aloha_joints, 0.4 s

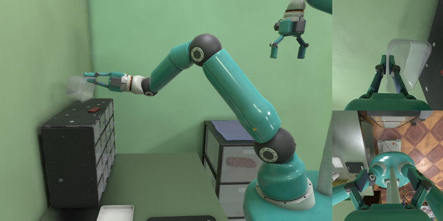R joints -57 24 59 -12 113 54, 302 35 508, 0 0 -100, 0 -100 0, 96. L joints 43 17 96 -139 67 38, 374 767 428, 6 99 15, -12 16 -98, 5. Torso joints 556. Camera -507 580 540, 96 -12 -26, -12 -99 2
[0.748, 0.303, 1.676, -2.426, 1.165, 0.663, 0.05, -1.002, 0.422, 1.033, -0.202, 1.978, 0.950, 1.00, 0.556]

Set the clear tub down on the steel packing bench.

[0.598, 0.083, 1.892, -2.202, 1.006, 0.358, 0.00, -1.002, 0.422, 1.033, -0.202, 1.977, 0.950, 1.00, 0.556]
